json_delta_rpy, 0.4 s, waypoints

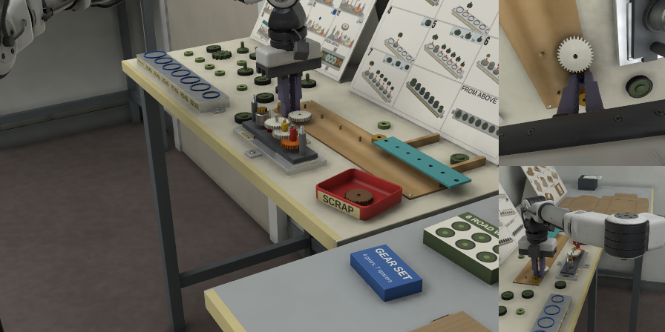R 736 187 19, 0 -1 -100, -96 -29 0, 10. Camera 479 -1053 508, 13 89 -43, 98 -17 -6

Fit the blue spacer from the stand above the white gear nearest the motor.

{"arm": {"position": {"x": -5.6, "y": -13.8, "z": 64.8}, "rotation": {"roll": -0.2, "pitch": -0.1, "yaw": -0.4}, "grip": 0.06}}
